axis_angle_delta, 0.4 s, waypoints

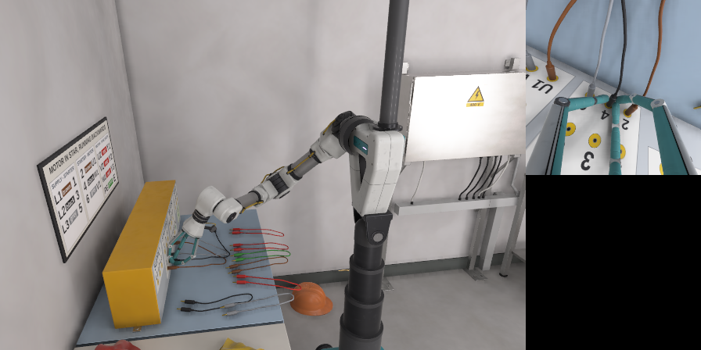R 700 -123 910, 55 -4 -84, 7 100 0, 10, tips 0 -17 198, 10 6 198, -1 6 196. Base. Camera 477 1030 1675, -10 -93 -36, -99 11 -3

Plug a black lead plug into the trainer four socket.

position: -1.9 -0.5 2.3; rotation: 0.09 0.44 -0.90 1.9; gripper: 1.3; thumb: 0.0 -0.2 0.0; index: 0.0 0.0 0.0; middle: -0.3 0.1 0.0
base: 0.0 0.0 0.0
